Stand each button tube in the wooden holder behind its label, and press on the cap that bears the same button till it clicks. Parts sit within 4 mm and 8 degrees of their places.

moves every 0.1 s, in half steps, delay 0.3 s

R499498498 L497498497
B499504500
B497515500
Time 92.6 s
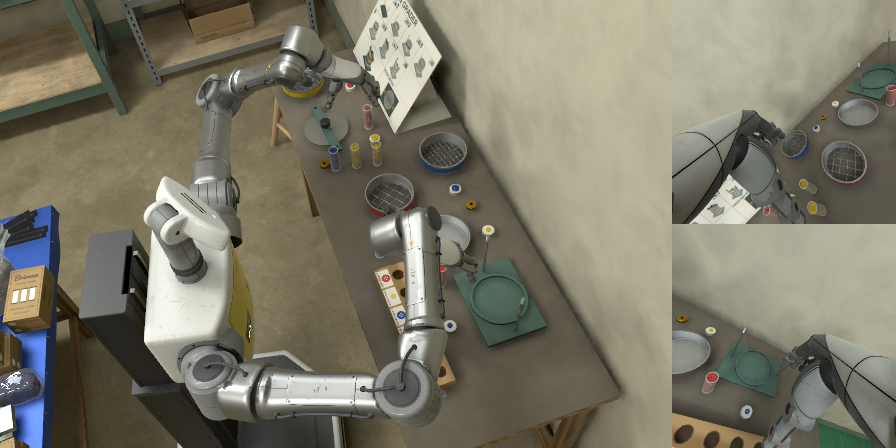C555 R521836447500600500600500510104t509490633i525612635m507613635r489613631e497787357 L474818567500600500401500490103t509510633i525388635m507387635r489387631e382822586

B495528500
B492539501
B490547501
L496500505 B490551500
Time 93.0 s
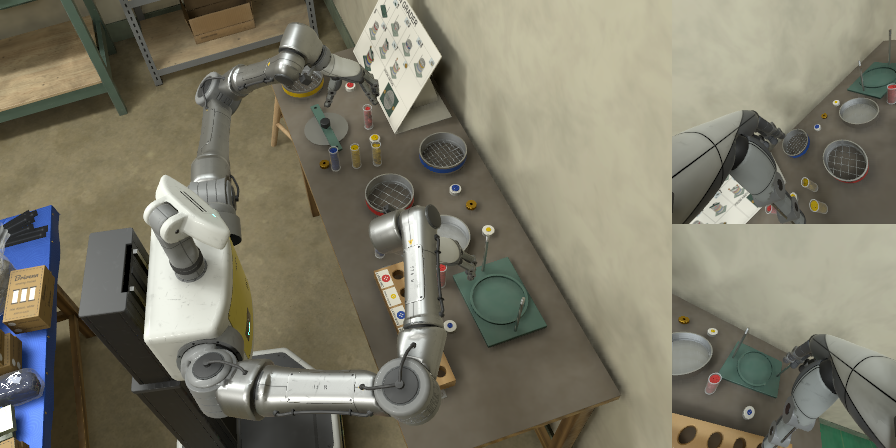C555 R520836452500600500600500510104t509490633i525612635m507613635r489613631e495787363 L472818572500600501400500490103t509510633i525388635m507387635r489387631e380822592

B490550500
B491543501
B494533501
B496521500
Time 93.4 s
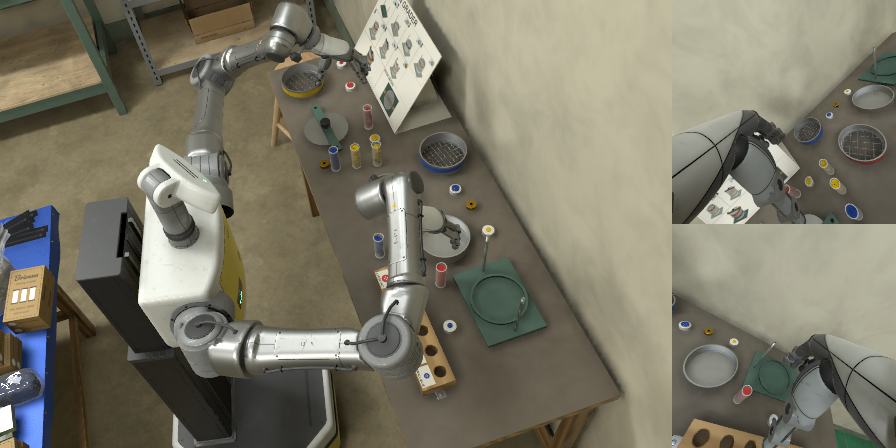C555 R513836475500600500599500510104t509490633i525612635m507613635r489613631e489787384 L465819595500600500401500490103t509510633i525388635m507387635r489387631e373822613

hold
hold
hold
hold
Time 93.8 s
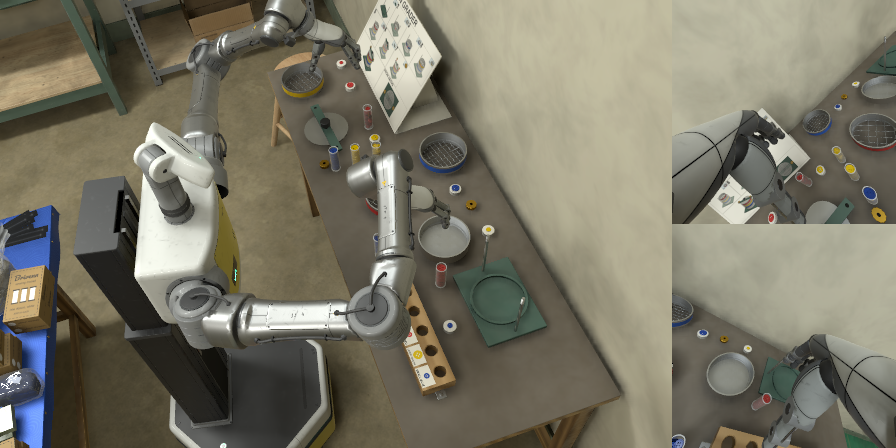C555 R510836484500600499599500510104t509490633i525612635m507613635r489613631e486788393 L462818604500600500401500490103t509510633i525388635m507387635r489387631e370821622

hold
hold
hold
hold
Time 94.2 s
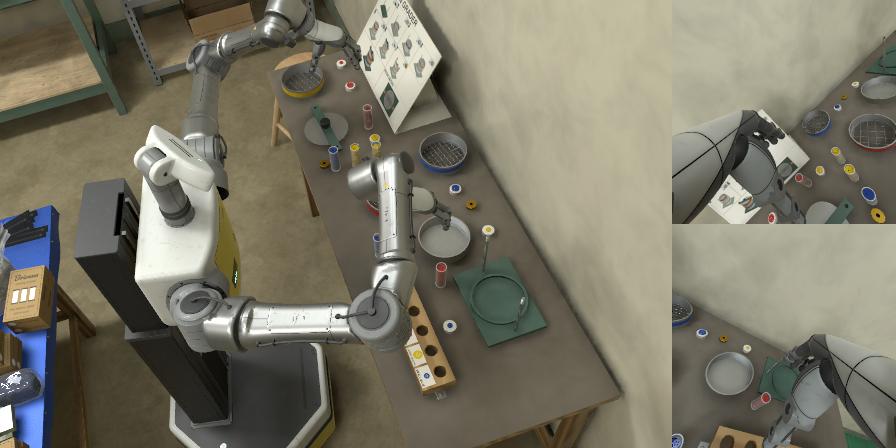C555 R510836484500600500599500510104t509490633i525612635m507613635r489613631e486787394 L462818604500600500401500490103t509510633i525388635m507387635r489387631e370822622

hold
hold
hold
Lr500504501
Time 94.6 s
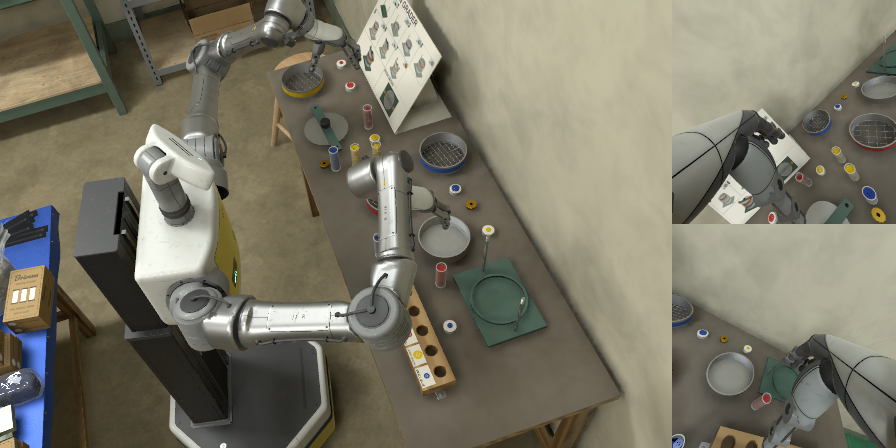C555 R510836484500600500599500510104t509490633i525612635m507613635r489613631e486787393 L462818604500600500401500490103t509510633i525388635m507387635r489387631e370822622

Lr499525499
Li501500500r499561478
Lr500563450
Lr502539444
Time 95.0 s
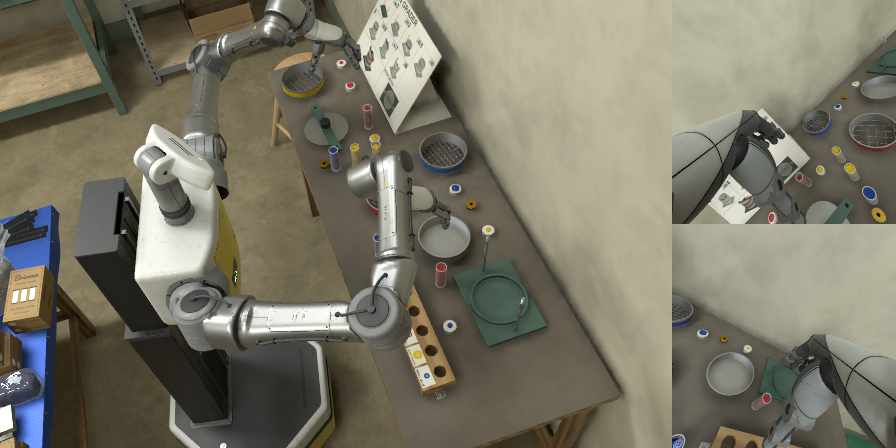C555 R510836484500600500599500510104t509490633i525612635m507613635r489613631e486787393 L462818604500600500401500490103t509510633i525388635m507387635r488395632e370822622

Lr502510462
Lr501500486
Lr500500496
R498498493 L500502500t501496501i500503501m500502500
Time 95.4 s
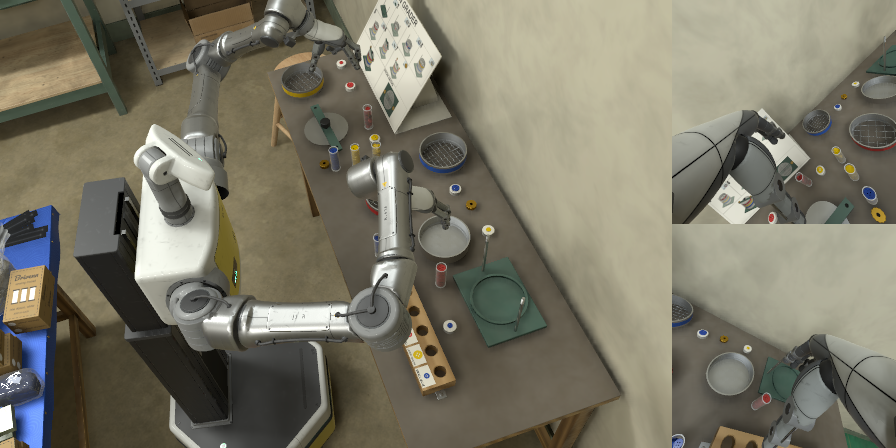C555 R510836484500600500599500510104t509490633i525612635m507613635r489613631e486787393 L462818604500600500401500490103t509510633i526388635m507387635r489457575e370822622

R501496482 L508516507t501492501i500507501m500506500
R504494466 L516532515t502490500i500510500m500509500
R508492446 L524546524t502490500i500510500m500511500
R512488426 L532560531500502500500t502490500i500509499m500511500
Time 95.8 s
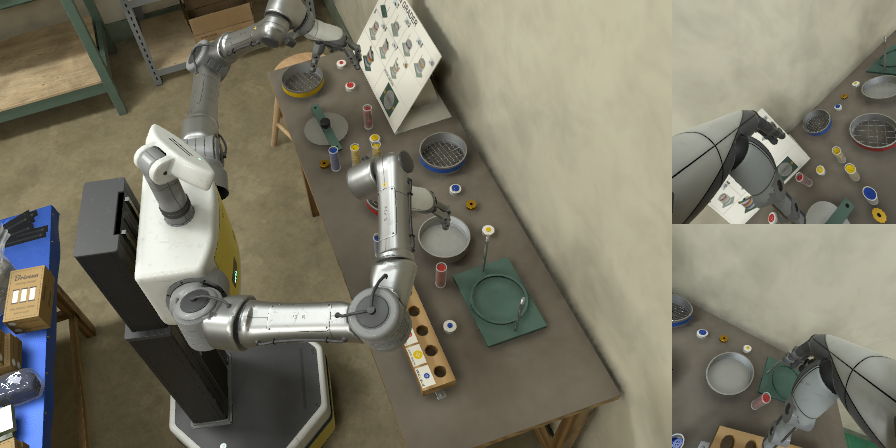C555 R511836482500600500599500510104t509490633i525612635m507613635r489613631e486787392 L463820605500600500401500490099t509506634i526391636m506390635r489456572e370822622

R514486406 L539572537t502490500i500509500m500511500
R518484393 L544580542501502498500t502489500i500510500m500511500
R518484384 L544586542t502490500i500511500m500511500
R520484381 L538590539503502497500t502490500i500511500m500511500
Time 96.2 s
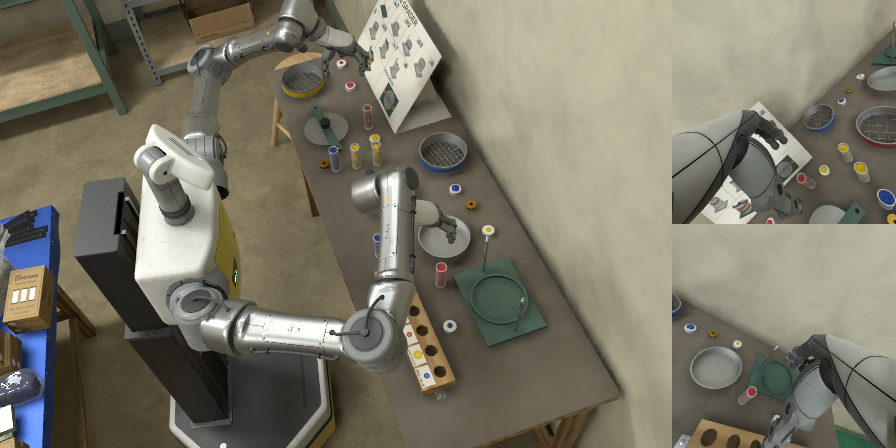C555 R513834467500600500599500510104t509490633i525612635m507613635r489613631e482787377 L470833612499600499400499491073t511493634i526404635m506404635r489457571e370827622

R520482379 L531594530t500499500i500501500m500501500
R520482379 L521592521501502498500t501488499i499505500m500506499r500500498
R520482379 L512582514501502498500t500501500i500502500m500502500r501500500
R520484381 L506566506t500498500i500505500m500505500r500500501
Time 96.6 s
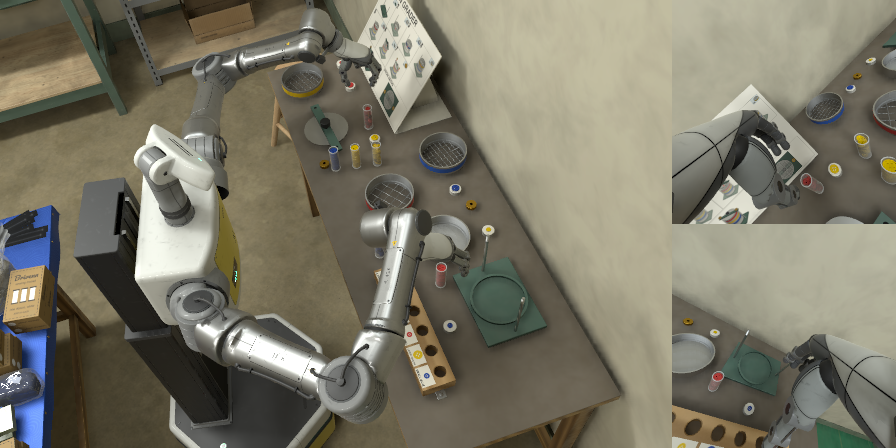C555 R518831441500600500599500510104t509490633i525612635m507613635r489613631e469788354 L479853621499600500400499493050t513482634i526416636m506416635r489457571e372835620

R520482381 L501548502t500493499i500505499m500504499r500500501
R520482379 L500532500t500501500i500501500m501500500
R520484379 L499514498t500498500i500502500m500501500
R522484379 Lt499503501i500499501m500499501
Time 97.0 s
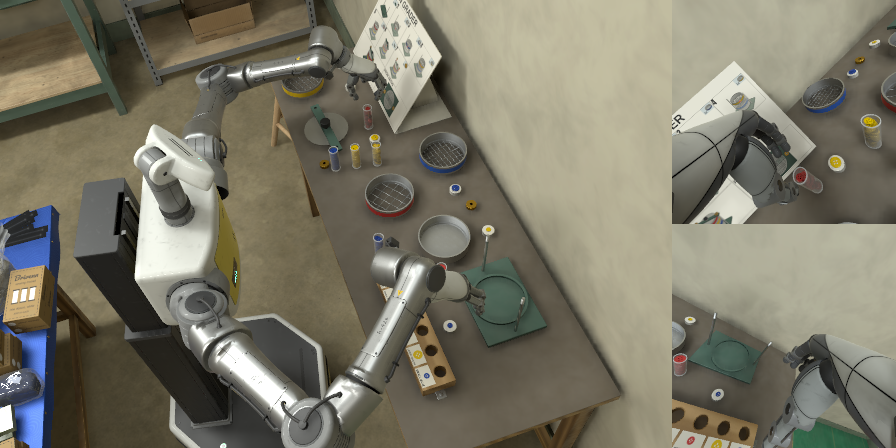C555 R523827415500600500599500510104t509490633i525612635m507613635r489613631e454788338 L481869623500600500400500494043t514479634i525420635m506419635r489457572e372843619

R520484381 L498498499500502500500
R518486386 Li500499500
R516490400
R514498421
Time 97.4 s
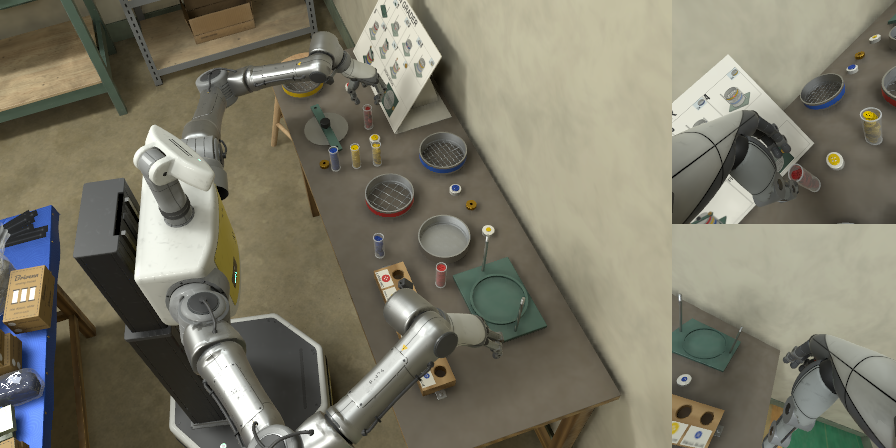C555 R528824389500600500599500511104t509490633i525612635m507613635r489613631e440789328 L481871623500600500400500494042t514478634i525420636m507419635r489456572e372844618

R509510444
R504514466
R500508485
hold
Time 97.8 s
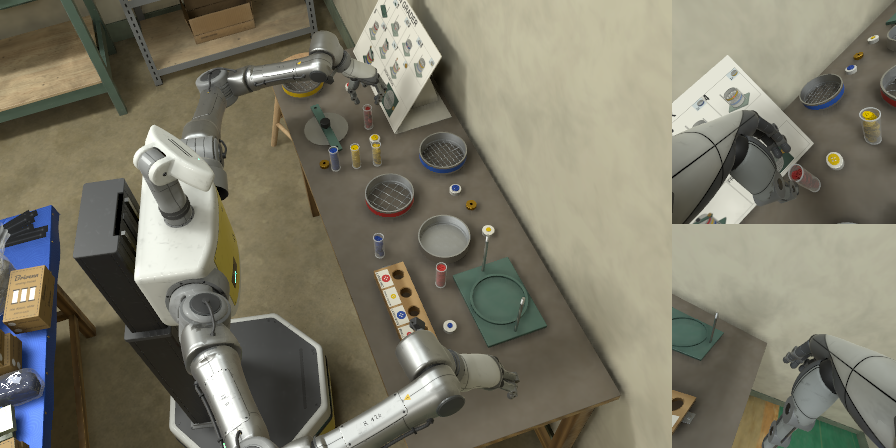C555 R532823371500600500599500510104t509490633i525612635m507613635r489613631e434789325 L482871623500600500400500494043t514479634i525420636m507419635r489456572e372844618

hold
hold
hold
R496498499 L496496499
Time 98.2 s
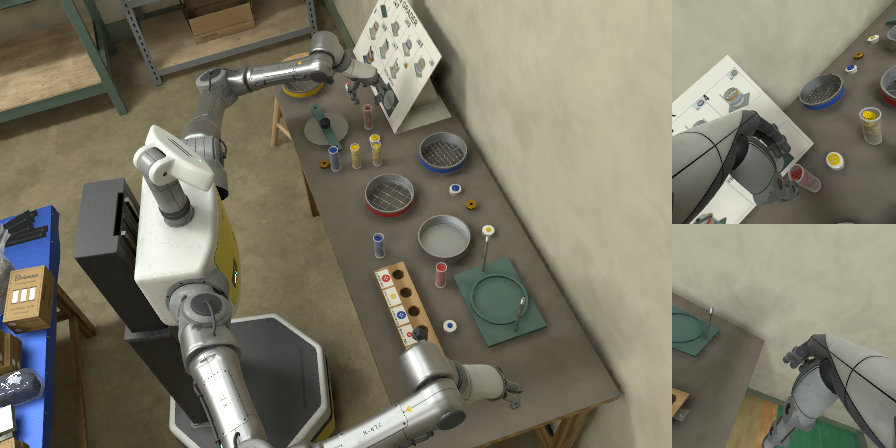C555 R532825369500600500599500510104t509490633i525612635m507613635r489613631e433790324 L482871623500600500400500494043t514479634i525420636m507419635r489456572e372844618

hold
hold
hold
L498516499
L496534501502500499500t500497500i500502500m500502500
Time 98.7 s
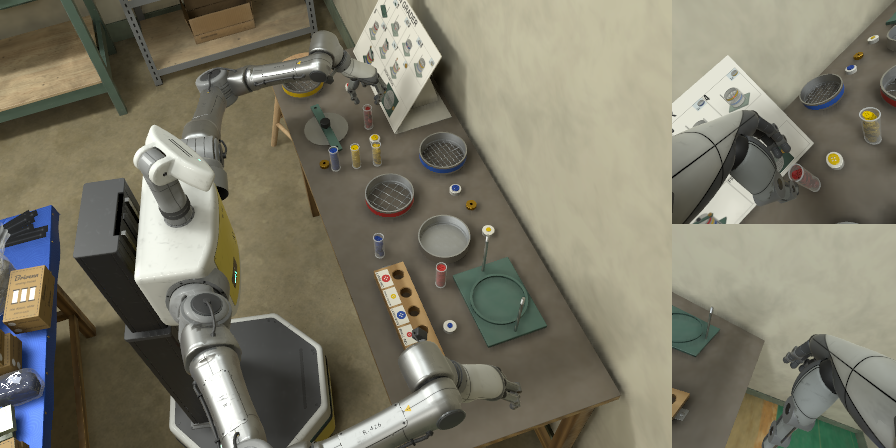C555 R532825369500600500599500510104t509490633i525612635m507613635r489613631e433790324 L481870623500600500400500494043t514479634i525420636m507419635r489456572e371844618

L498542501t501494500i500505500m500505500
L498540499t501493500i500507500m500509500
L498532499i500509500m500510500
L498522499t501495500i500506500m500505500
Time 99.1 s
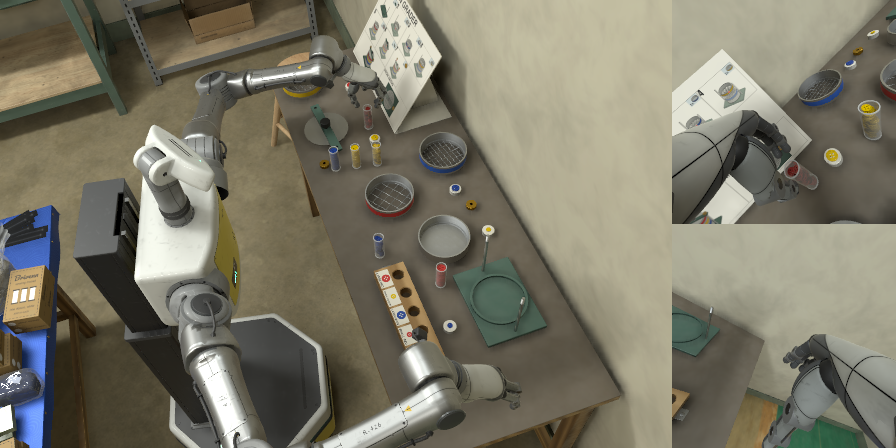C555 R532825369500600500599500510104t509490633i525612635m507613635r489613631e433790324 L481877623500600501400500495038t514476634i525422636m507421635r489456572e370847617

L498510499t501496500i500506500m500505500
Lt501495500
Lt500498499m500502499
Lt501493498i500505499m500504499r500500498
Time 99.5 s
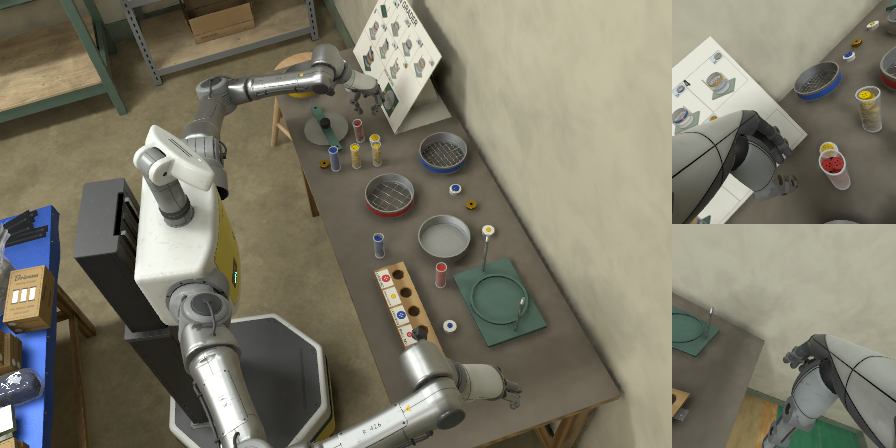C555 R532825369500600500599500510104t509490633i525612635m507613635r489613631e433790324 L481882623500600501400500494023t515470634i525430636m507430635r489456572e370850616

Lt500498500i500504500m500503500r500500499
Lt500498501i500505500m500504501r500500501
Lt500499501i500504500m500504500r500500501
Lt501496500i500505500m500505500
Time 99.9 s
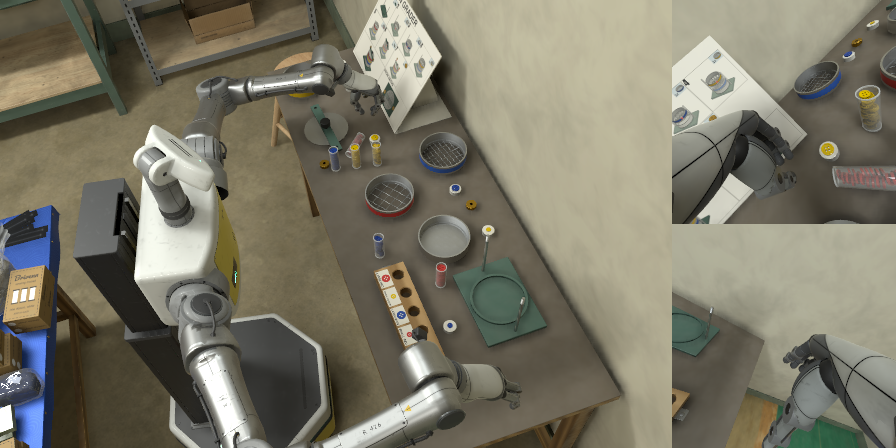C555 R532825369500600500599500510104t509490633i525612635m507613635r489613631e433790324 L481882623500600501400500494012t516464633i525436635m507435635r489456570e370850616

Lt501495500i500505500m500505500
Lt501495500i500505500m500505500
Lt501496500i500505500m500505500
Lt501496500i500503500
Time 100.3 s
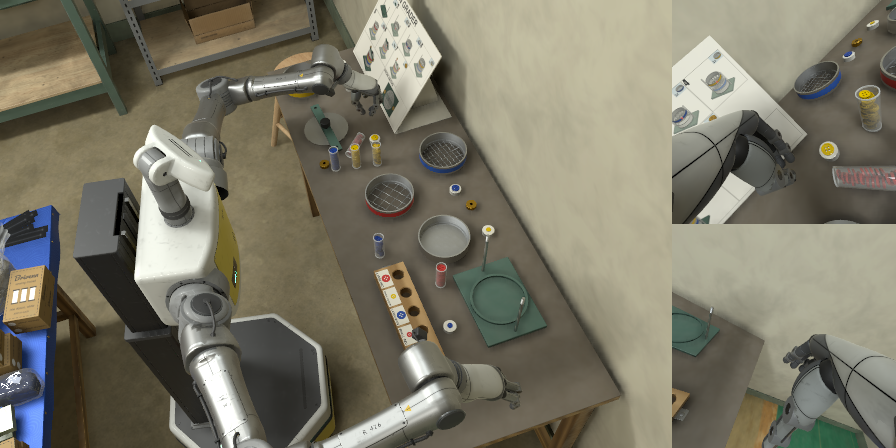C555 R532825369500600500599500510104t509490633i525612635m507613635r489613631e433790324 L481882623500600501400500494004t517461634i526441636m507440635r489456571e370850616

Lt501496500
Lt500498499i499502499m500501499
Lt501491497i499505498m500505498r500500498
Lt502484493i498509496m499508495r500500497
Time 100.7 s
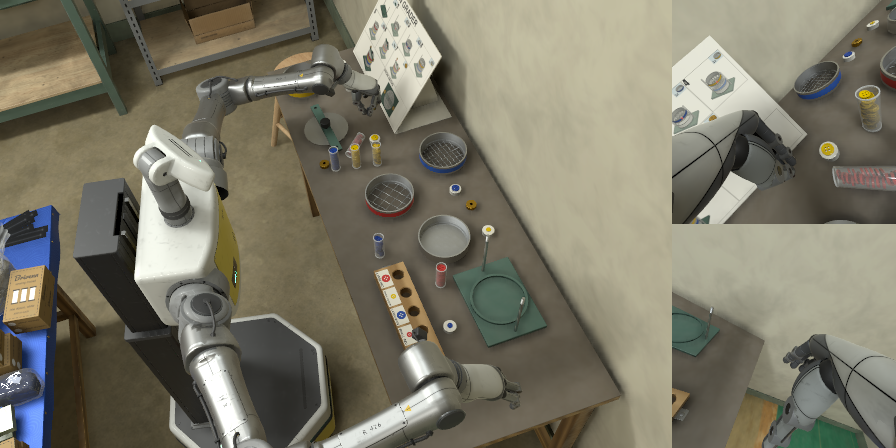C555 R532825369500600500599500510104t509490633i525612635m507613635r489613631e433790324 L481882623500600501400500494000t517456635i526445636m507445635r489456571e370850616

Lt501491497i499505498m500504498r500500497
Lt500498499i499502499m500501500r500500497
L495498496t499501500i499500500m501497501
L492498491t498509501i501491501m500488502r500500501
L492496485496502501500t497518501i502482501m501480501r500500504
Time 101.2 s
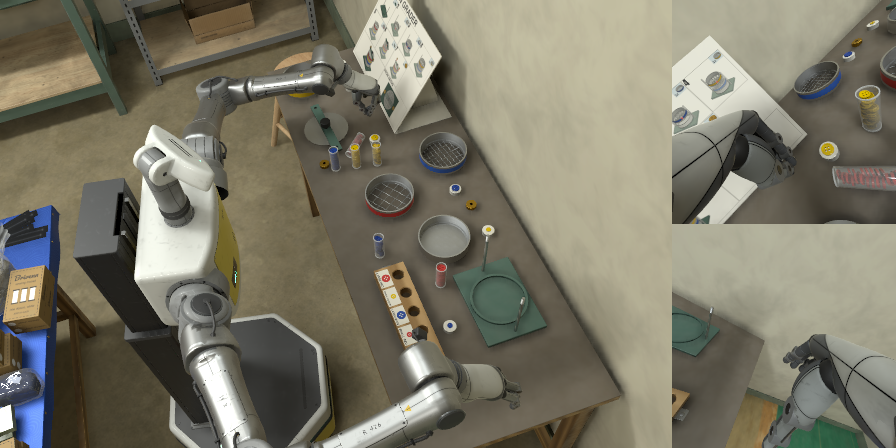C555 R532825369500600500599500510104t509490633i525612635m507613635r489613631e433790324 L481882623500600501400500494000t518454633i526445635m506448634r489456568e370850616

L489494480491508502500t497520500i501479500m500478500
L486494477487516502500i499484499m500485500
L485494474482520505500r500500501
L483494472479522506500
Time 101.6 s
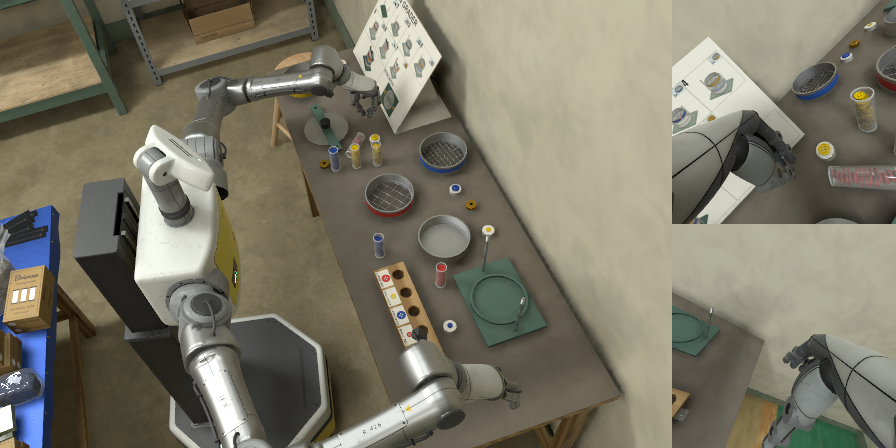C555 R532825369500600500599500510104t509490633i525612635m507613635r489613631e433790324 L480882621500600499400500496017t516467635i527433636m507432636r489457570e369850616

L483494472478524504500
L483496472478526504500
L484496470477526506500
L486496471477524506500
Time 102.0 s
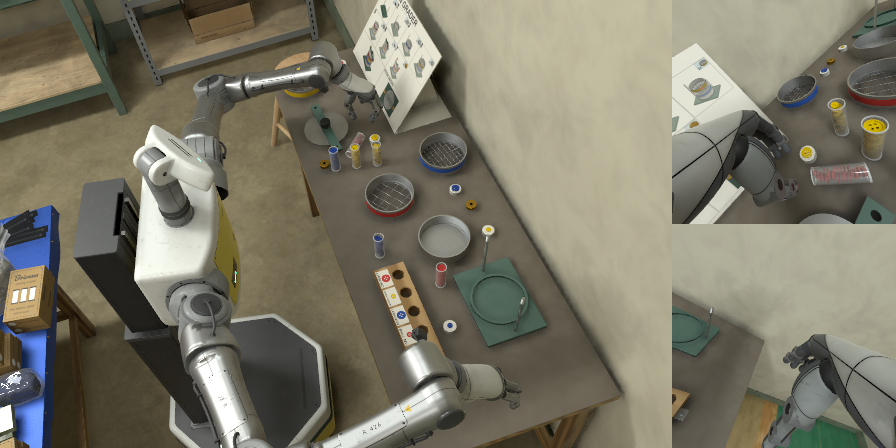C555 R532825369500600500599500510104t509490633i525612635m507613635r489613631e433790324 L477881614496599486401497511039t514477634i526422635m507422635r489456571e369848617

L485500473477524506500
L487502475478524504500
L490504478480522504500
L492506485484516504500
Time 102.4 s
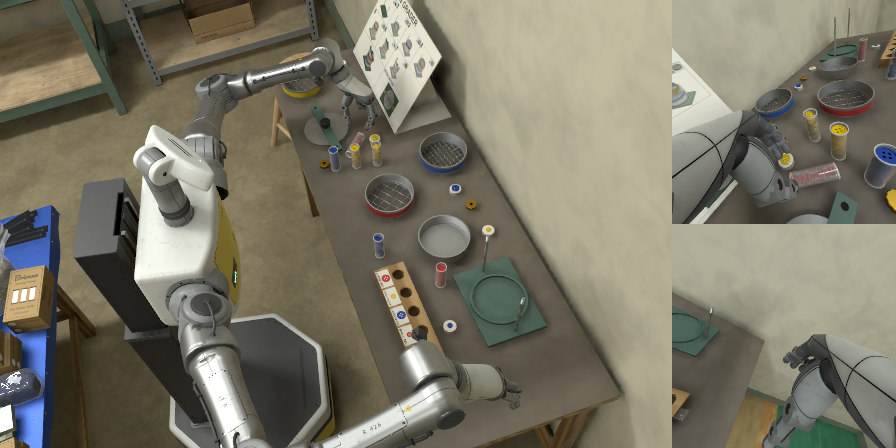C555 R532825369500600500599500510104t509490633i525612635m507613635r489613631e433790324 L473881607488595471405497530039t514477634i526422635m507422635r489456571e372849617

L494508492491510503500
L495506494
L497502497
hold
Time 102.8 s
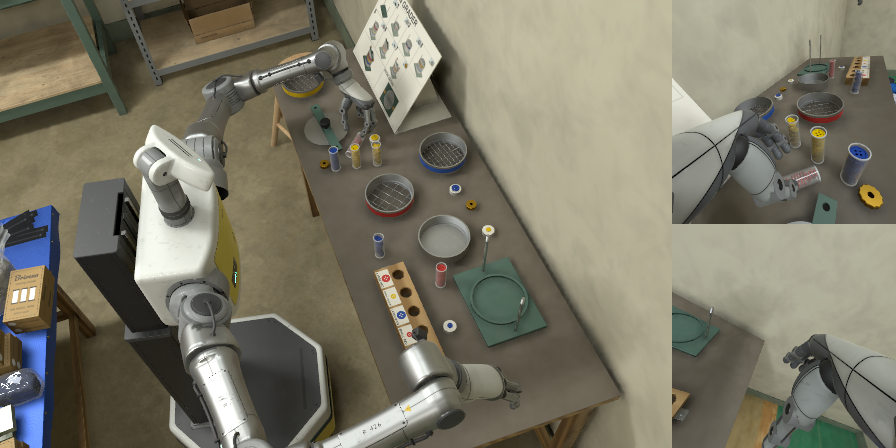C555 R532825369500600500599500510104t509490633i525612635m507613635r489613631e433790324 L471882603481590461410500544039t514477634i526422635m507422635r489456571e376851616

hold
hold
L500518500
L500538500
L498544501
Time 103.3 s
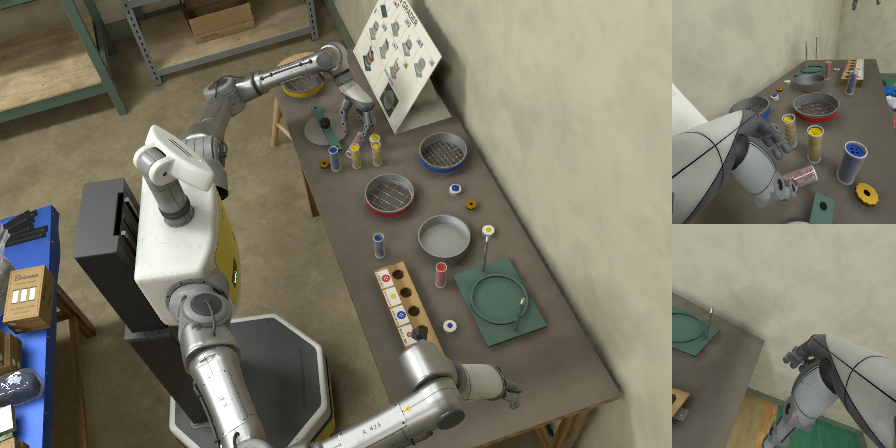C555 R532825369500600500599500510104t509490633i525612635m507613635r489613631e433790324 L471883603480590461411500545039t514477634i526422635m507422635r489456571e376851616

L498540501501500498500
L498532499
L499522498t500499500i500501500m500502500
L498510499t501495501i500504501m500505500
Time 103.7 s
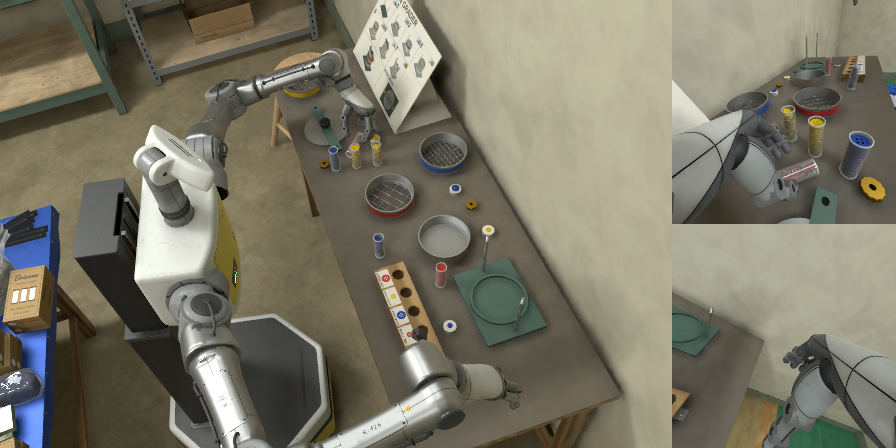C555 R532825369500600500599500510104t509490633i525612635m507613635r489613631e433790324 L471890603480590461411500545039t514477634i526422635m507422635r489456571e376856614

L498504499i500504501m500505500
Li500505500m500505500
Lt500498500m500501500
Lt501494499i500505499m500503499r500500499
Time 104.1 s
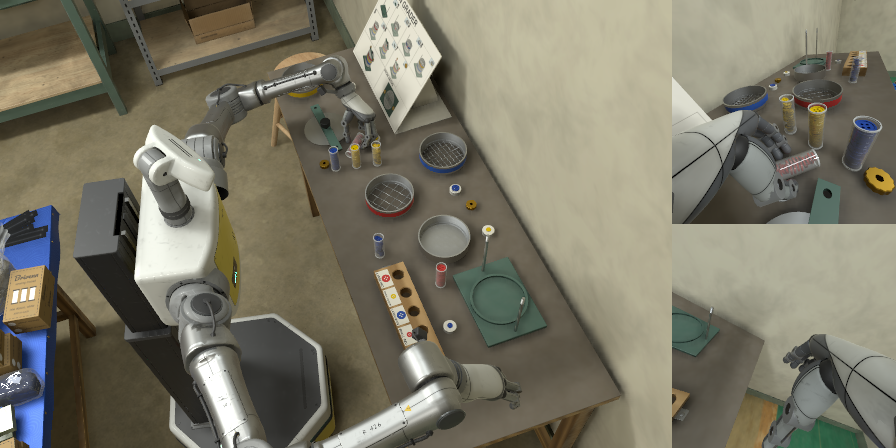C555 R532825369500600500599500510104t509490633i525612635m507613635r489613631e433790324 L471895603481590461411500545034t514475634i526424636m507425636r489456571e376857613

Lt501487497i499508499m500506498r500500497
Lt502480494i499511497m499510496
Lt502479493i498511496m499511496r500500497
Lt502479493i498512496m499511496r500500497
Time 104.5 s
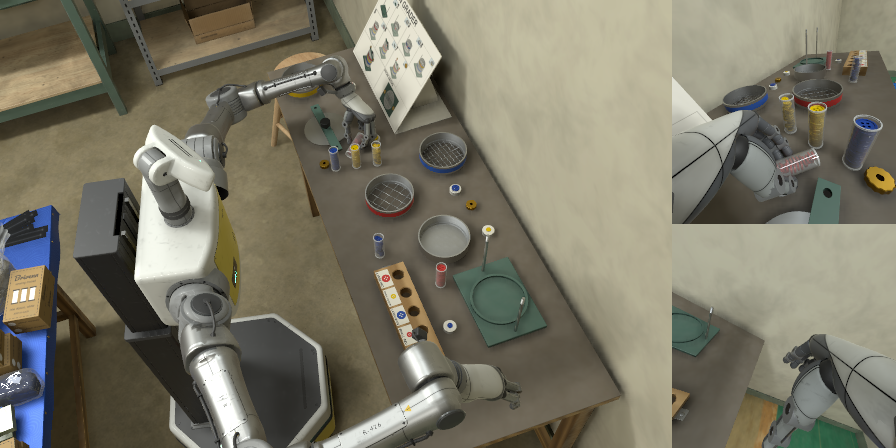C555 R532825369500600500599500510104t509490633i525612635m507613635r489613631e433790324 L471895603481590461411500545025t515470634i526429635m507428635r489456571e376857613

Lt502479494r500500497
Lt501479494r500500497
Lt501479493r500499497
Lt501479493r500499497
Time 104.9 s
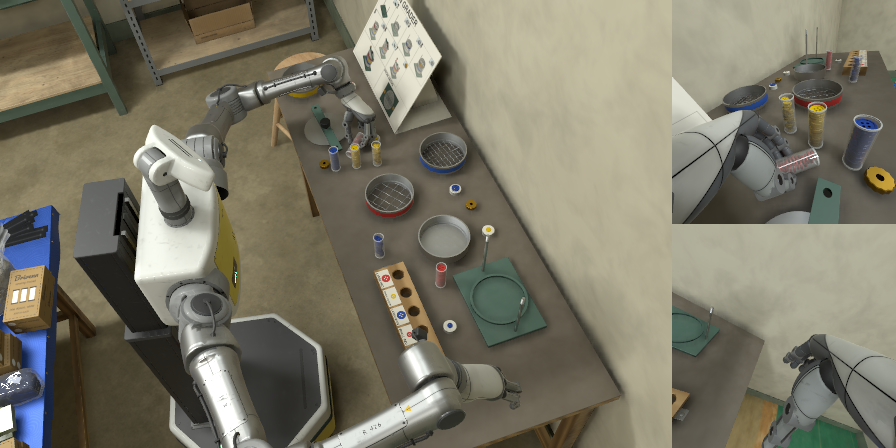C555 R532825369500600500599500510104t509490633i525612635m507613635r489613631e433790324 L471895603481590461411500545021t516468634i525430635m506430635r489456567e376857613

Lt501479493r500499497
L498494499t501479493
L498488499t501479493r500499498
L498482499t501479493
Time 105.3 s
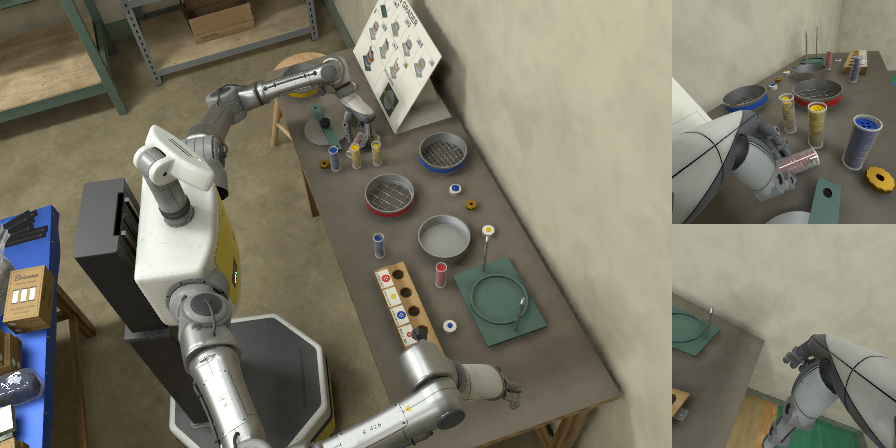C555 R532825369500600500599500510104t509490633i525612635m507613635r489613631e433790324 L471895603481590461411500545021t516468634i525430635m506430635r489455563e376857613

L498478499t501479493r500498499
L498474499502500499500t501479493
L498470499506502495500t500479493
L497466497512504489500t500479493
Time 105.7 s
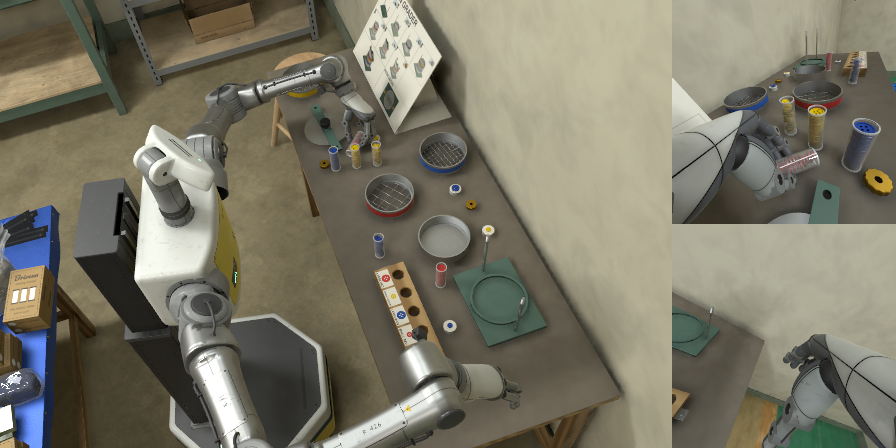C555 R532825369500600500599500510104t509490633i525612635m507613635r489613631e433790324 L471893603481590461411500545021t516468634i525430635m506430635r489454561e376856614

L495466494519504485500t500479493
L495466494522504484500t500479493
L495466496522506482500t500479493
L496470499524506482500t500479493
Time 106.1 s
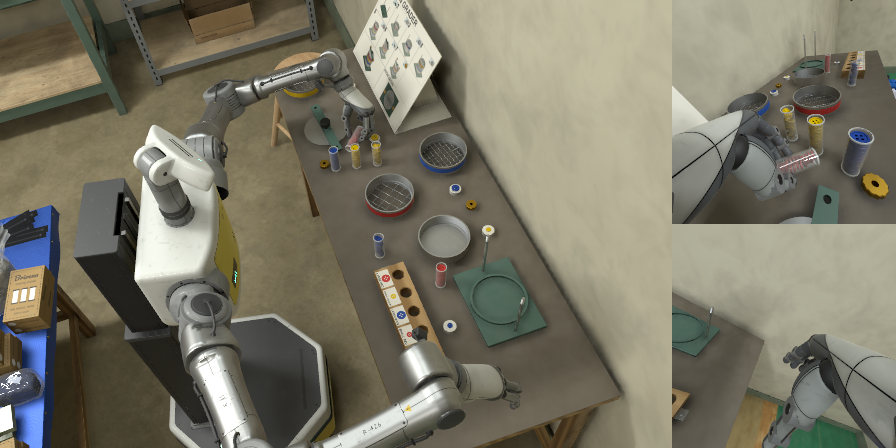C555 R532825369500600500599500510104t509490633i525612635m507613635r489613631e433790324 L471886603485593468412502547021t516468634i525430635m506430635r489453560e373853615

L498470501527506481500t500479493
L498472506527506479500t500479493
L497476511527506479500t500479493
L499484518527506479500t499479493
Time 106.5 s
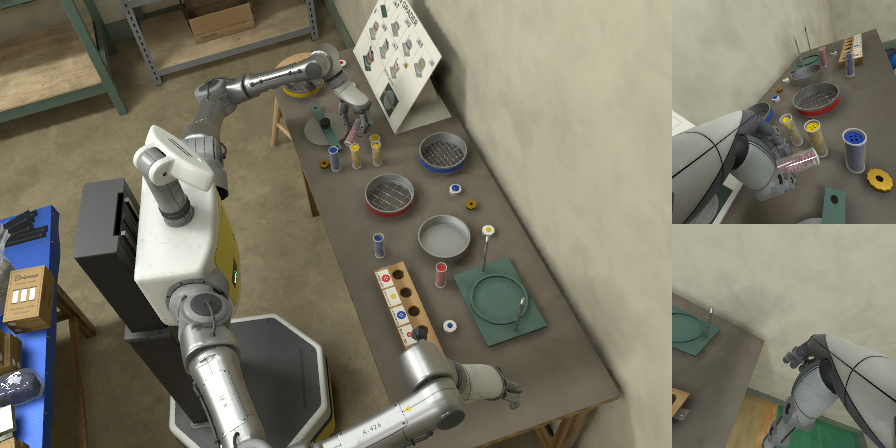C555 R532825369500600500599500510104t509490633i525612635m507613635r489613631e433790324 L471880603497599486414505551021t516468634i525430635m506430635r489453560e367850616

L500490521527506479500t499479493
L501496523528506477500t499479493
L501500525530506478500t499479493
L499500525530506478500t499479493
